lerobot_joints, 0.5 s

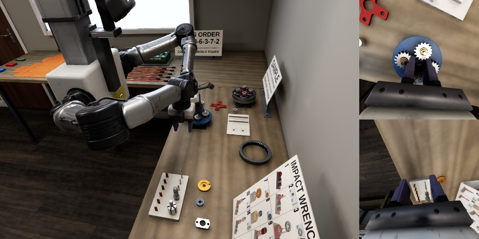R joints 117 35 -111 116 -72 77 -16, 447 -129 179, 0 0 -100, 100 1 0, 47. L joints 108 34 -118 123 72 -71 103, 471 132 85, 34 6 -94, 18 -98 0, 21. Torso joints 426. Base. Camera 623 -770 727, -22 76 -61, 97 22 -8
{"right_j1.pos": 116.9, "right_j2.pos": 35.3, "right_j3.pos": -111.5, "right_j4.pos": 115.9, "right_j5.pos": -72.3, "right_j6.pos": 76.6, "right_j7.pos": -16.0, "right_grip.pos": 50, "left_j1.pos": 107.7, "left_j2.pos": 33.7, "left_j3.pos": -117.5, "left_j4.pos": 123.2, "left_j5.pos": 71.9, "left_j6.pos": -70.9, "left_j7.pos": 103.2, "left_grip.pos": 22, "t1.pos": 425.9, "forward.pos": 0.0, "left.pos": 0.0, "turn_left.pos": 0.0}

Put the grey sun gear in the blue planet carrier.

{"right_j1.pos": 116.9, "right_j2.pos": 35.3, "right_j3.pos": -111.5, "right_j4.pos": 115.9, "right_j5.pos": -72.3, "right_j6.pos": 76.6, "right_j7.pos": -16.0, "right_grip.pos": 50, "left_j1.pos": 107.2, "left_j2.pos": 33.9, "left_j3.pos": -117.5, "left_j4.pos": 123.1, "left_j5.pos": 71.4, "left_j6.pos": -70.5, "left_j7.pos": 103.3, "left_grip.pos": 38, "t1.pos": 425.8, "forward.pos": -0.1, "left.pos": 0.0, "turn_left.pos": 0.0}
